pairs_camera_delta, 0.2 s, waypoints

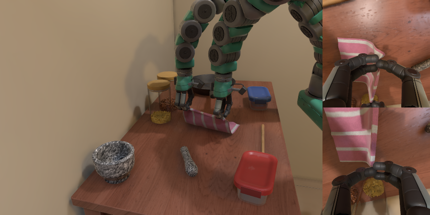R 100 7 1012, 7 91 41, -56 38 -74, 0, tips 0 -8 129, 12 2 130, -12 1 130. L 228 36 931, 7 91 41, -56 38 -74, 0, tips 0 8 129, 12 -3 130, -12 -4 130. Camera 520, -6 -91 -41

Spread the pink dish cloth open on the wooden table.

R: position x=-22 y=+62 z=-14 rotation rx=-0.2 ry=+0.0 rz=+0.5 grip=+1 thumb thumb_x=+0 thumb_y=+6 thumb_z=-4 index index_x=+0 index_y=-5 index_z=-3 middle middle_x=+0 middle_y=-5 middle_z=-3 | L: position x=-23 y=+61 z=-14 rotation rx=+0.0 ry=-1.0 rz=-0.2 thumb thumb_x=+0 thumb_y=-6 thumb_z=-4 index index_x=+0 index_y=+4 index_z=-2 middle middle_x=+0 middle_y=+5 middle_z=-3
